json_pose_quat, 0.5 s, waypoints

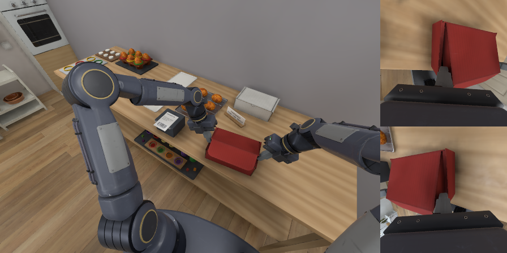R 456 -108 970, 2 42 -91, -3 -91 -42, 0. L 464 111 969, -2 -42 -91, -4 -91 42, 0. Base. Camera 45 30 1527, 61 25 -75, 38 -93 0
{"right": {"position": [0.456, -0.108, 0.970], "rotation": [0.214, -0.977, 0.018, -0.007], "gripper": 0.000}, "left": {"position": [0.464, 0.111, 0.969], "rotation": [0.216, 0.976, -0.020, -0.005], "gripper": 0.000}, "base": [0.000, 0.000, 0.000]}

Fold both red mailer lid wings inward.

{"right": {"position": [0.453, -0.129, 0.968], "rotation": [0.214, -0.977, 0.020, -0.008], "gripper": 0.040}, "left": {"position": [0.477, 0.135, 0.965], "rotation": [0.225, 0.969, -0.104, 0.002]}}
